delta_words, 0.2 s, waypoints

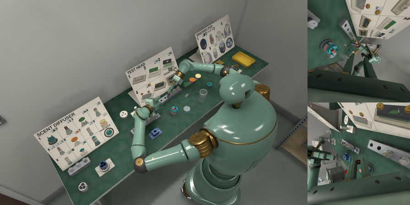R 50 1112 949, -56 64 -53, 17 71 68, 13. L -25 1065 829, 51 33 79, -12 -88 45, 28. Base. Camera 2090, -4 79 61, 100 6 0

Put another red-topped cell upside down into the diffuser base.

R right 8 up 10 near 4 tipnear 14 cw 10 close 6 L right 28 up 3 away 33 tipaway 4 ccw 4 tipright 10 B500500500
